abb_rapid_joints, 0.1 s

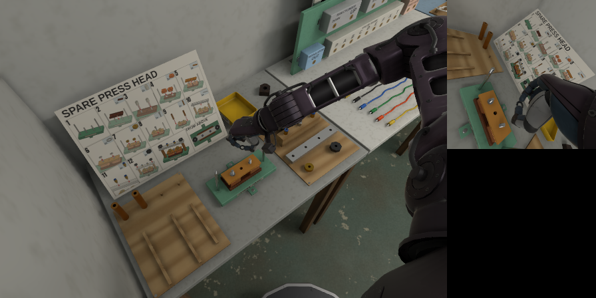R joints 11 87 -42 120 35 -40 62, 402 -351 140, 1 1 -100, 100 -5 1, 5, tips 15 26 91, 16 48 92, 5 37 54, -8 35 48, -18 34 44. Torso joints 760. Base. Camera 248 50 741, 27 -51 -81, -92 -39 -6
MoveAbsJ [11.3,87.4,-42.3,119.9,34.6,-39.5,61.8], vmax, fine, tool0;
g_MoveTo 4.8;
Set_thumb [14.8,25.5,90.6];
Set_index [15.8,48.4,91.7];
Set_middle [5.4,37.4,53.8];
Set_ring [-8.4,34.8,48.3];
Set_little [-18.3,34.2,43.8];
Set_torso [759.8];
Set_base [0.0,0.0,0.0];

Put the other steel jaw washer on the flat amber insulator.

MoveAbsJ [7.9,87.7,-44.6,117.1,28.9,-34.1,64.8], vmax, fine, tool0;
g_MoveTo 0.0;
Set_thumb [15.6,30.4,88.4];
Set_index [16.5,43.7,89.4];
Set_middle [5.4,37.5,53.8];
Set_ring [-8.4,34.9,48.1];
Set_little [-18.0,34.2,43.8];
Set_base [0.1,0.1,0.0];
